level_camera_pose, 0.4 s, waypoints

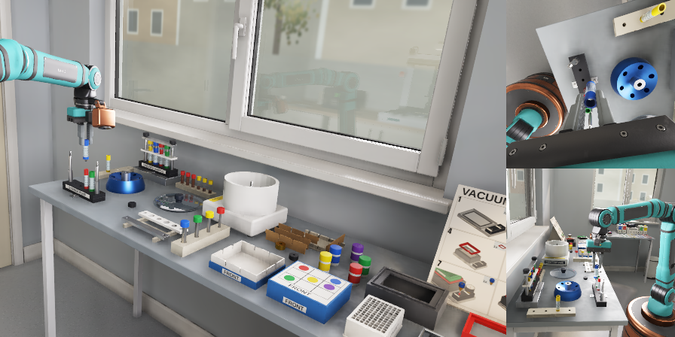R -561 347 1432, 0 100 0, 60 0 80, 19. Camera 533, 3 26 97, 99 -10 0
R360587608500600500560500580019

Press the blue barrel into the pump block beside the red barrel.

R358602600500600500559500581000
